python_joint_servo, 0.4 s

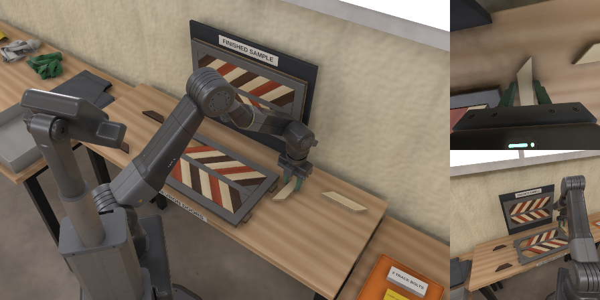R joints 72 56 67 0 57 -18, 185 -594 20, 0 0 -100, -81 -59 0, 39. Torso joints 478. Base. Camera -690 -170 1124, 70 -15 -70, -21 -98 -1
arm.servo_j([1.255, 0.969, 1.177, -0.002, 0.994, -0.310])
arm.gripper.move(0.039)
torso.move(0.478)
base.move(0.000, 0.000, 0.000)

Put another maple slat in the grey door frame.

arm.servo_j([1.255, 0.970, 1.175, -0.002, 0.995, -0.310])
arm.gripper.move(0.020)
